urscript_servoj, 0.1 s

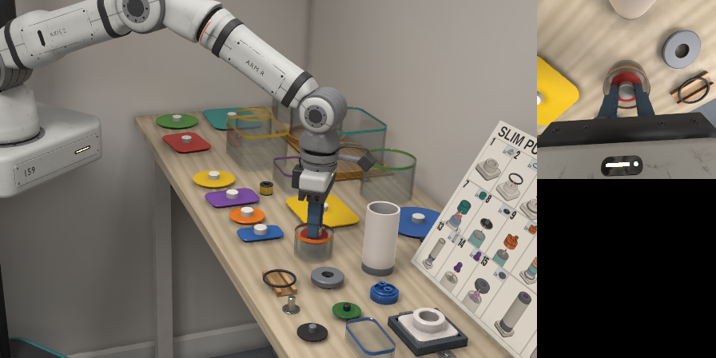R joints -6 62 57 0 61 -9, 767 78 58, 0 0 -100, 26 -97 0, 24. Torso joints 564. Base. Camera 1300 -1060 671, -45 81 -38, 87 50 4
servoj([-0.1093, 1.0797, 1.0023, 0.0026, 1.0637, -0.1540])
rq_move(199)
set_torso([0.564])
set_base([0.000, 0.000, 0.0000])

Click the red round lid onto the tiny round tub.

servoj([-0.1094, 1.0922, 1.0004, 0.0025, 1.0527, -0.1540])
rq_move(255)
